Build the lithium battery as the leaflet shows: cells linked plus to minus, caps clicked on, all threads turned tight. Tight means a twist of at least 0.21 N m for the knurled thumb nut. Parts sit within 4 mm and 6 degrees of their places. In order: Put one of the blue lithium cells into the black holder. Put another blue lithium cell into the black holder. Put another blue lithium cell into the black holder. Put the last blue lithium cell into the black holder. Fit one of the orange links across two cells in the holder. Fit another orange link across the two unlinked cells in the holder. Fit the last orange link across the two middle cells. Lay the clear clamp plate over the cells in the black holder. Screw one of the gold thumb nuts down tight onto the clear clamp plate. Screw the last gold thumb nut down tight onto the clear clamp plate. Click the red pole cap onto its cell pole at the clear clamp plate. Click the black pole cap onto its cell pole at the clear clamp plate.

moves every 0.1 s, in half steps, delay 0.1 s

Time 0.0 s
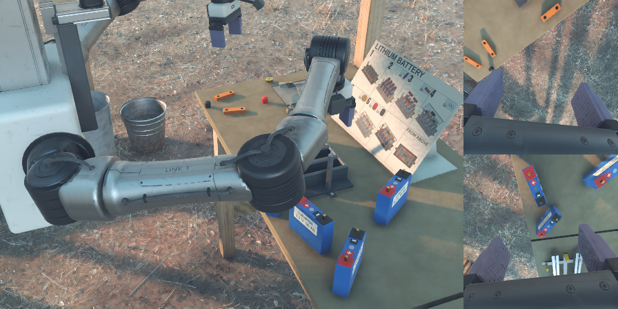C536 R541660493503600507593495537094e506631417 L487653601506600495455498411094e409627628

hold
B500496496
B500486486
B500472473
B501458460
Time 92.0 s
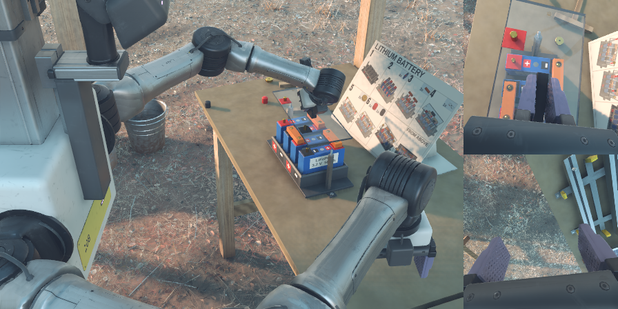C536 R550660390505600505600495501094e491631331 L545701586480571568596500528016e476645565

L500522494500496500500
hold
L501498501500500500500
L501498501
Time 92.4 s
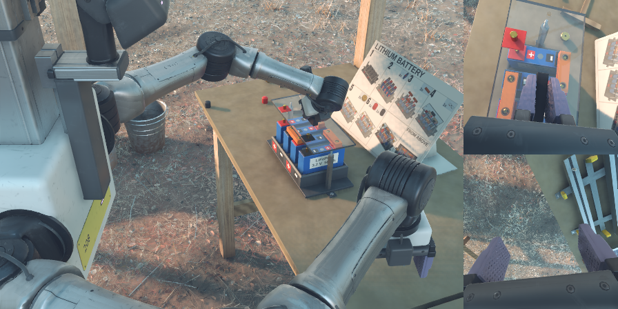C536 R550660390505600505600495501094e491631331 L546705584478571567595500531016e478647562

hold
L500508500
L500518500
L500522500
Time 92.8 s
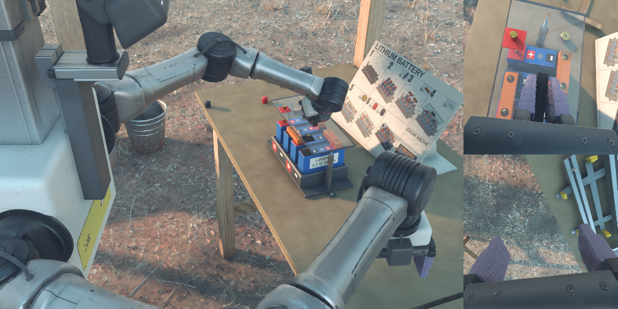C536 R550660390505600506600495501094e491631331 L546706584478571567595500531016e479648562

L501520499
L501524501500500500500
L501518501
L501508501
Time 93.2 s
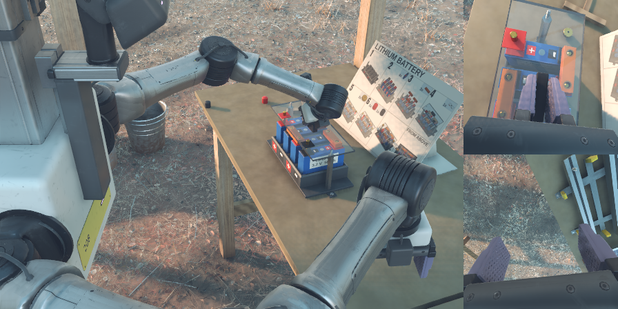C536 R550660390505600505600495501094e491631331 L546711584478571567595500531016e479650561

L501502501
hold
hold
L500498500
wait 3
L501500501500500500510
hold
hold
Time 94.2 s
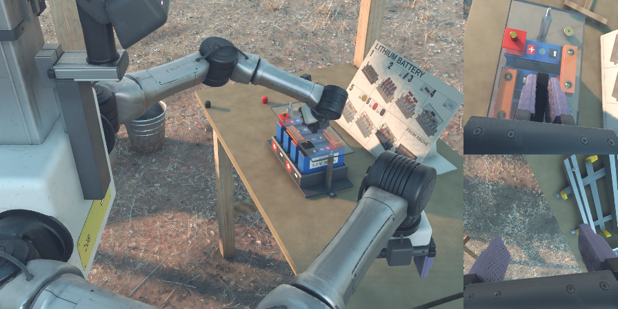C536 R550660390505600505600495501094e491631331 L546711584478571567595500531016e480650561

hold
hold
hold
L499494499
L500480500
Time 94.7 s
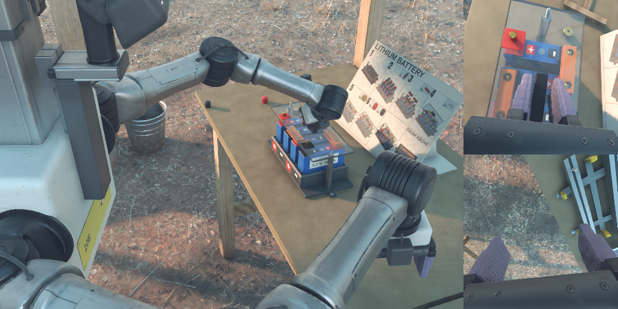C536 R550660390505600506600495501094e491631331 L546711584478571567595500531026e479650561

L501462501
L501446501
L500440500
L500452500
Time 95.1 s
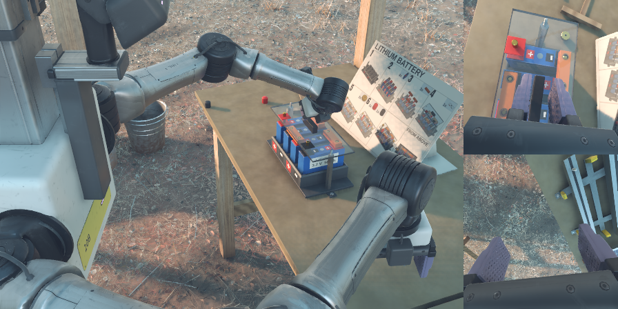C536 R550660390505600506600495501094e491631331 L546704584478571567595500531026e478647562

L500468500
hold
hold
hold
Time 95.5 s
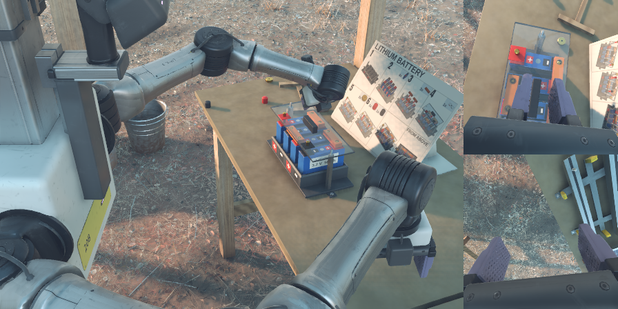C536 R550660390505600506600495501094e491631331 L546697584478571567595500531026e477644563

L500500500
hold
B499503498
B496509494
B493518488
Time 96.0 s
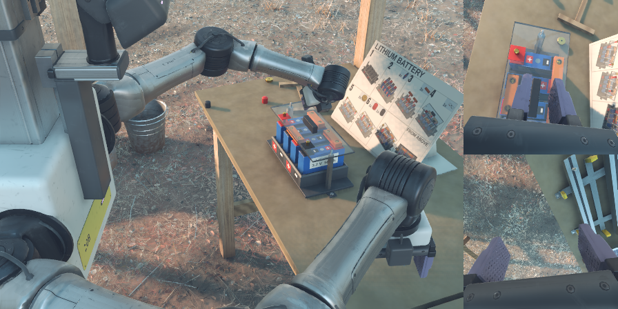C536 R549659390505600505600495501094e489631332 L547697584479571567595500530026e478644564

B490526482
B486534477
B483541473
B480547468
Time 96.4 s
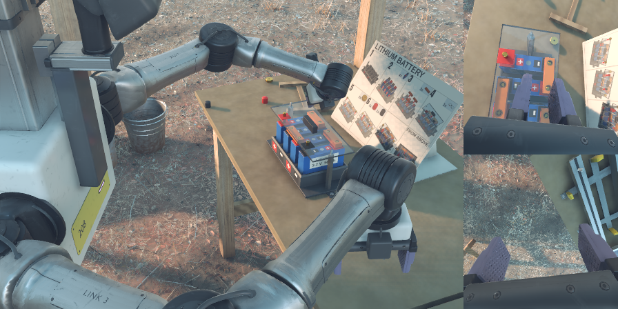C536 R543659394506600505600495495094e482631337 L550697588482571568597500525026e480644570

B476552465
B472556462
B469558459
B466560457
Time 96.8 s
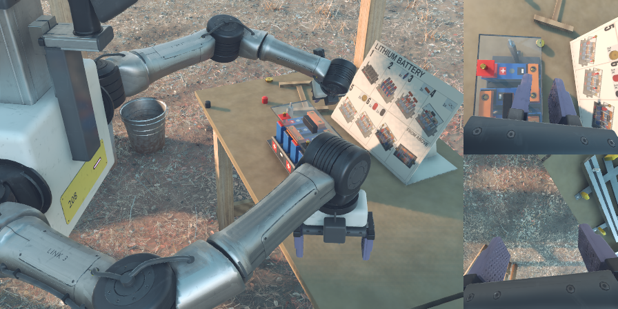C536 R526660404506600505598495483094e457631357 L557697596490571570599500513026e486644588

B464561456
B461560456
B459558456
B459555458
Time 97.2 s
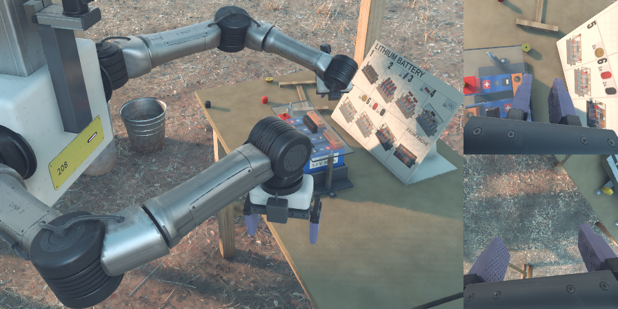C536 R509659414507600504596495472094e438631372 L562696601499571571600500502026e490644599

B459552459
B459547461
B462542465
B466536469
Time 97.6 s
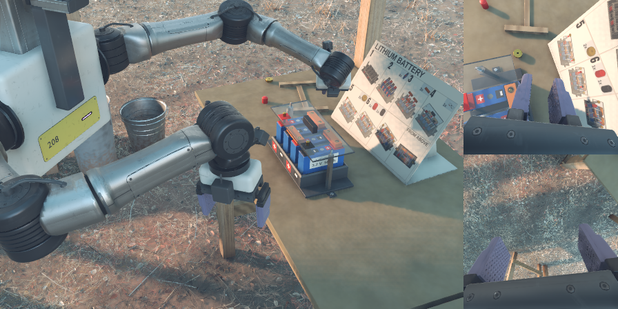C536 R489660426507600503592495461094e414631393 L564697605507571570600500490026e493644612

B469530473
B474524478
B480519483
B486512488
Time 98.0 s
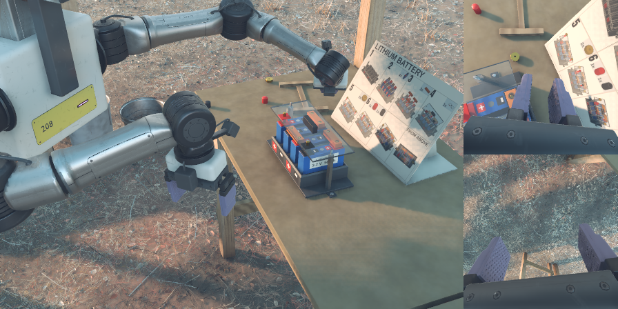C536 R474660435507600502588495454094e395631411 L564697608513571570598500482026e494644622

B492506493
hold
hold
hold
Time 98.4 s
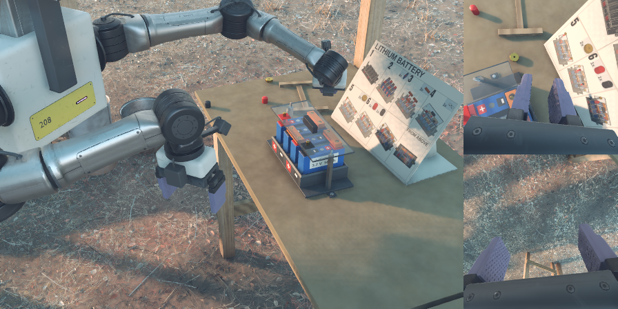C536 R472660435507600502588495452094e392631413 L564697607514571569598500481026e494644622

hold
hold
L493508517489500502519
L487518536477500504500
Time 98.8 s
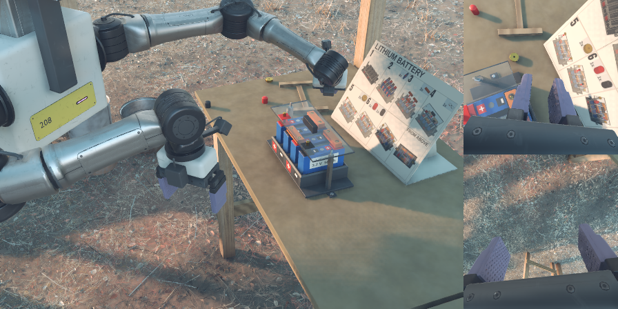C536 R472660435507600502588495453094e392631413 L564697607514571569598500481026e494644622

L477530561463500507500
L471538575451502509500
L467544583447502510500
L469548582447500510500
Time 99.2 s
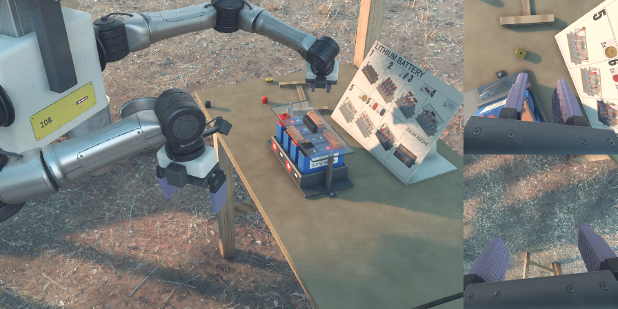C536 R472660435507600502588495453094e392631413 L559704621509589545598500480041e487646637

L472554571453500510500
L475560562457500509500
L480570550466500507500
L485576540473500506500
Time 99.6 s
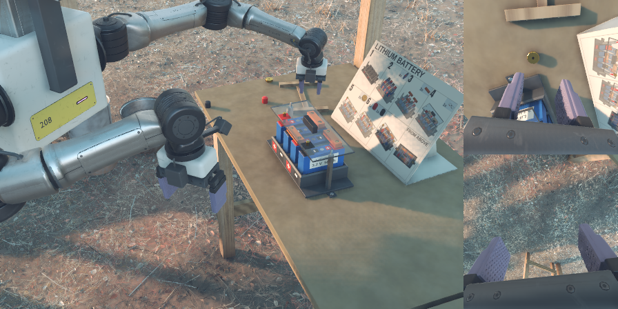C536 R472660435507600502588495453094e392631413 L553716635502599513598500480045e477649652

L490582528481502503500
L493580517489500502500
L495564507494500500500
L498544504497500500500
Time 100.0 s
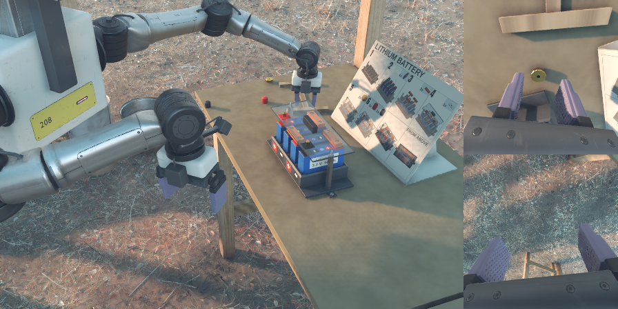C536 R472660435507600502588495453094e392631413 L551733641500600501598500480045e476654652

L500522503
hold
L500500500
hold
hold
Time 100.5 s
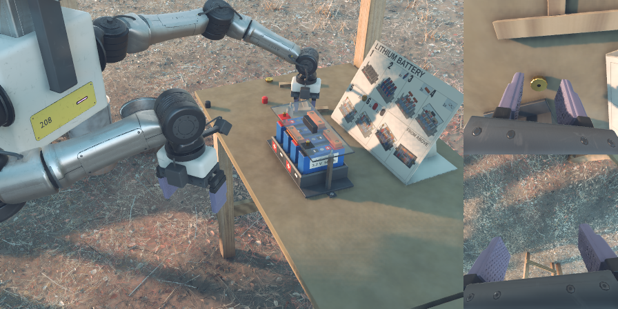C536 R472660435507600502588495453094e392631413 L551737641500600500598500480045e477657651

hold
L501498499
L500498497
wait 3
L499516493
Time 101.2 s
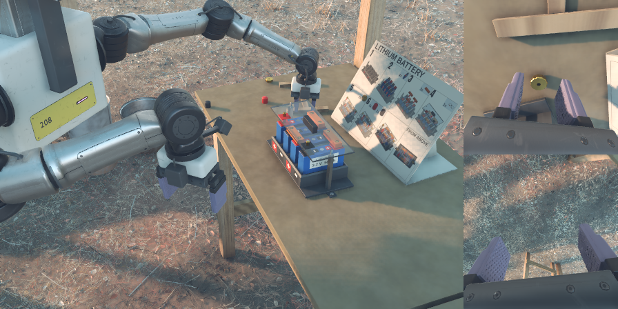C536 R472660435507600502588495453094e392631413 L551737641500600500598500480045e477657651

L499530484
L497540479
L497540479e511510482
L497536481
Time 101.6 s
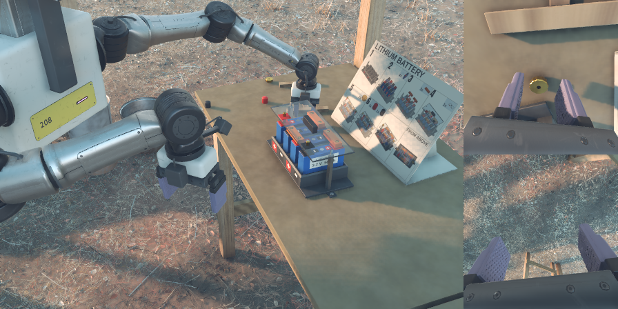C536 R472660435507600502588495453094e392631413 L550743637500600500598500480045e479659647

L498528483
L498516491
hold
hold
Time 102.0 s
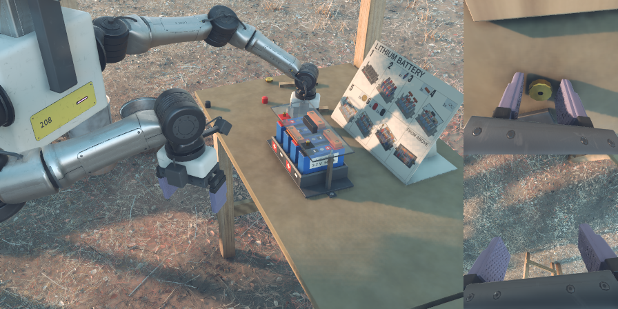C536 R472660435507600502588495453094e392631413 L550748635500600500598500480045e480661646

L500500500500500500460
L500500500500500500460
L500500500500500500460
L500500500
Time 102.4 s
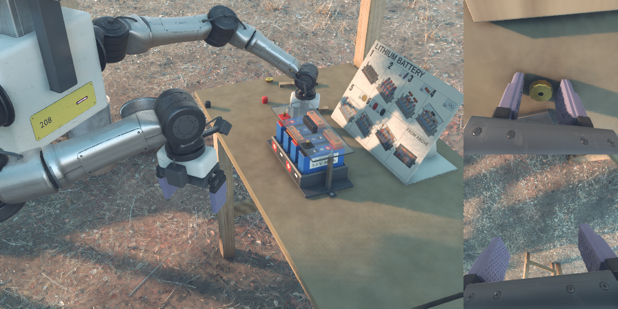C536 R472660435507600502588495453094e392631413 L550748635500600500598500480041e480661646

L500500500500500500460
hold
hold
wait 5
L502484511
